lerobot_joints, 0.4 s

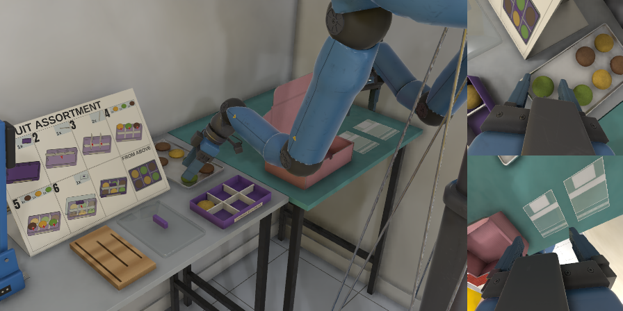R joints 3 21 92 0 -112 -3, 578 -239 127, 0 0 -100, 0 -100 0, 94. L joints 2 14 79 -32 -78 68, 597 350 38, 22 53 -82, 92 -38 0, 58. Torso joints 728. Base. Camera -625 843 849, 77 -40 -50, -45 -89 3
{"right_j1.pos": 2.8, "right_j2.pos": 21.5, "right_j3.pos": 92.1, "right_j4.pos": 0.1, "right_j5.pos": -112.3, "right_j6.pos": -2.8, "right_grip.pos": 100, "left_j1.pos": 2.2, "left_j2.pos": 14.3, "left_j3.pos": 78.9, "left_j4.pos": -32.1, "left_j5.pos": -77.6, "left_j6.pos": 68.3, "left_grip.pos": 62, "t1.pos": 727.9, "forward.pos": 0.0, "left.pos": 0.0, "turn_left.pos": 0.0}

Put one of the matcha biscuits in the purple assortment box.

{"right_j1.pos": 2.9, "right_j2.pos": 21.5, "right_j3.pos": 92.0, "right_j4.pos": 0.1, "right_j5.pos": -112.3, "right_j6.pos": -2.8, "right_grip.pos": 100, "left_j1.pos": 2.1, "left_j2.pos": 14.4, "left_j3.pos": 76.2, "left_j4.pos": -32.3, "left_j5.pos": -75.3, "left_j6.pos": 69.8, "left_grip.pos": 62, "t1.pos": 727.9, "forward.pos": 0.0, "left.pos": -0.2, "turn_left.pos": 0.0}
